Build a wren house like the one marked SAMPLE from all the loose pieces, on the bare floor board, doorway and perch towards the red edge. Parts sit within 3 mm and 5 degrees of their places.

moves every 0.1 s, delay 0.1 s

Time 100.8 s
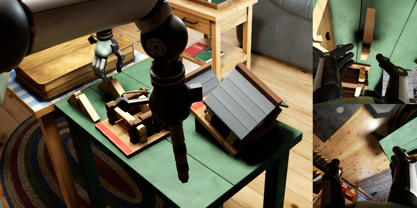C535 R494632396501600501484499599126t500425645i523574647m500574647r477574647e448542341 L436694583500600500575500566055t500537645i523464647m500464647r477465647e374586600

L497502504500503500500
hold
hold
hold
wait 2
L500499498
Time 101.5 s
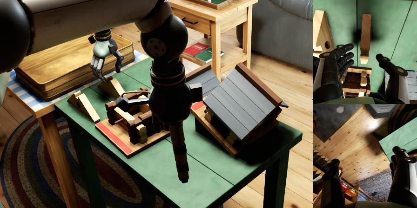C535 R494632396501600501484499599126t500425645i523574647m500574647r477574647e448542341 L435695585500600500578500563055t500537645i523464647m500464647r477465647e374586600

L500499497
hold
hold
hold
L500506499500499500500t500497500i500504500m500503500r500503500
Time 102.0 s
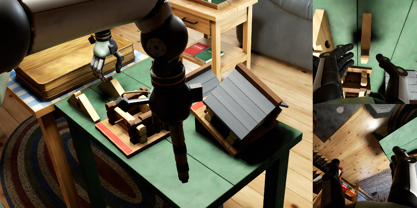C535 R494632396500600501484499599126t500425645i523574647m500574647r477574647e448542341 L435695584500600500578500563055t500537645i523464647m500464647r477465647e374586600

L500513499t500493500i500507500m500507500r500507500
L500518499501499500500t500490500i500510500m500510500r500510500
L499519499t500488500i500511500m500511500r500511500
L498516499t500488500i500512500m500512500r500512500
L499511499t500497499i500502499m500502499r500502499e510501500
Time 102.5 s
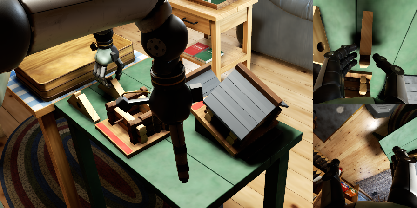C535 R494632396500600501484499599126t500425645i523574647m500574647r477574647e448542341 L435705584500600500577500564031t500525645i523477647m500477647r477477647e379588600

L499505499t500490497i500506498m500506498r500506498e507499500
Lt500497500i500504500m500503500r500503500
Lt500497501
L499497499t500499500i500501500m500499500r500499500
L500492499t500489496i500504498m500504498r500504498
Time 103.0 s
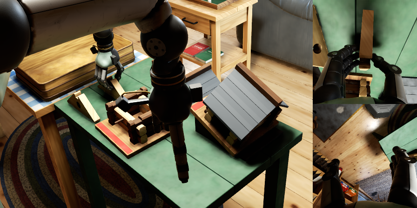C535 R494632396501600501484499599126t500425645i523574647m500574647r477574647e448542341 L435706584500600500577500564024t500522645i523481647m500480647r477480647e380587600

L502484498t500481492i500508496m500508497r500508497
L507470496i500509496m500509497r500509497
L512459494t500482493i500511497m500510498r500511497
L517452491i500511497m500510497
L521451488500501500500t500482492m500510497
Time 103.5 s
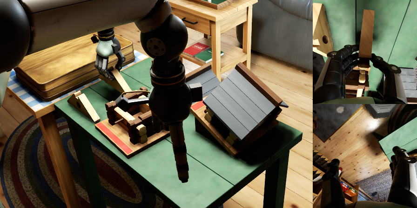C535 R494632396501600501484499599126t500425645i523574647m500574647r477574647e448542341 L440689582500600500577500564021t500519644i523481646m500481646r477481646e377584600

L526455484
L531463480500501500500
Re501500501 L535475473500501500500t500483493i500510497m500509497e542488496
L538486466500502500500e550488493
L538493460
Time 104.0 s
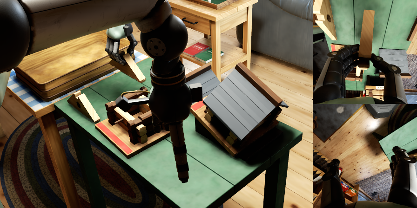C535 R494632396501600501484499599126t500425645i523574647m500574647r477574647e448542341 L457672569501600500579499562020t500519644i523481646m500481646r477481646e394579598

L534498456499502500500t500484494i500509497r500510497
L530499453499502500500e550490483
L525501452m500508498e549488479
L519506457500501499500
L513512465
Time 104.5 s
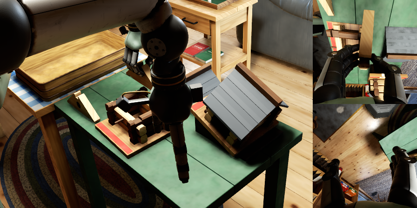C535 R494633396501600501484499599126t500425645i523574647m500574647r477574647e447543340 L472674544500600500580500560021t500519644i523481646m500481646r477481646e419575587

L507514477500501500500
L503513489
L500507496
hold
hold
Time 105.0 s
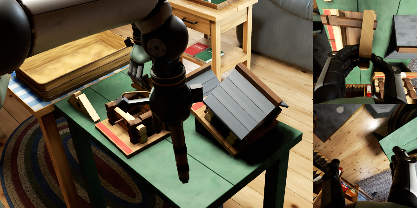C535 R494632396500600501484499599126t500425645i523574647m500574647r477574647e447543340 L474679537500600500581500559021t500519644i523481646m500481646r477481646e425578583

hold
L499499500
hold
hold
L499500501
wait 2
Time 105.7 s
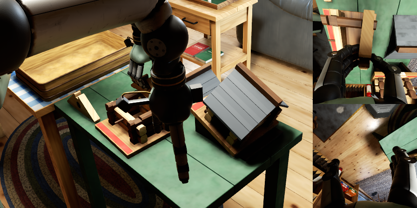C535 R494633396500600501484499599126t500425645i523574647m500574647r477574647e447543340 L474679537500600500581500559021t500519644i523481646m500481646r477481646e425578584

hold
L499501499499500502500
L499503499498500503500
L499506499498500502500
L499508500499500501500
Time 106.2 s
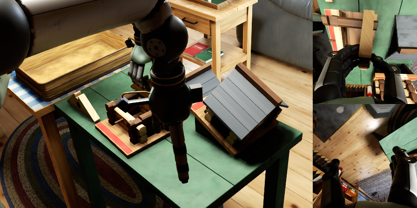C535 R494633396500600501484499599126t500425645i523574647m500574647r477574647e447543340 L474681537497600498581504559021t500519644i523481646m500481646r477481646e426579583

L498508500
L498506500
L498505499
L498503500
L498503500
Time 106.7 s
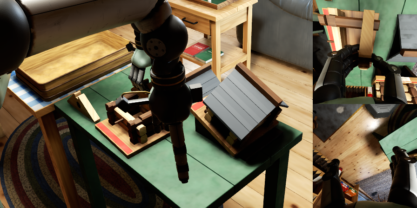C535 R494632396501600501484499599126t500425645i523574647m500574647r477574647e447543340 L474684537497600497581504559021t500519644i523481646m500481646r477481646e426581583

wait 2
Lt500492497i500504498m500504499r500505498
Lt500501500i500501500m500501500r500501500
L498502500i500499500m500499500r500499500
L499501500
L499499500t500500499i500499500m500499500r500499500
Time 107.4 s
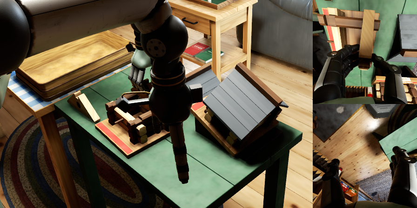C535 R494633396500600501484499599126t500425645i523574647m500574647r477574647e447543340 L474684537497600497581504559024t500521644i523480646m500480646r477480646e427581583

Lt500501500i500499500m500499500r500499500
L499498500t500505500i500495500m500495500r500495500
L499497500t500510500i500491500m500492500r500492500
L498492500t500512501i500489500m500489500r500489500
L496486502t500512501i500489500m500489500r500489500
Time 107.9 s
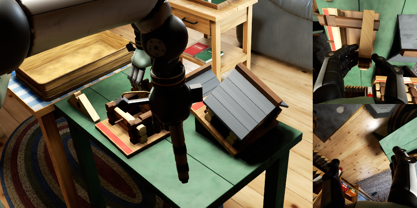C535 R494632396500600501484499599126t500425645i523574647m500574647r477574647e447543340 L474683537497600498581504559040t500529644i523472647m500472647r477472647e426580583

L491478507
L484473512500499500500t500505500
L474479518e472488516
L465490523501499500500
L458504526501499499500
